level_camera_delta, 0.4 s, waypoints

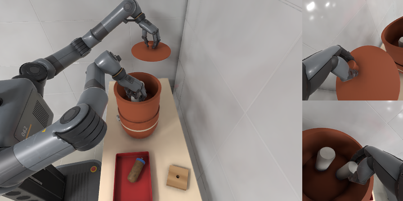R -68 581 562, 0 100 1, 96 0 -27, 39, tips 10 20 123, 26 75 124, 6 76 125, -14 43 56. L 7 480 877, 9 100 -4, -91 10 40, 19, tips 17 -29 123, 25 -65 125, 6 -64 124, -14 -58 121. Camera 908, 1 74 68, 100 -2 0

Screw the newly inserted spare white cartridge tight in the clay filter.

R499499499500504500486t520537487i498481495m500480493r500500500 L499497500500499500486t505464484i498525490m500515493r500500500
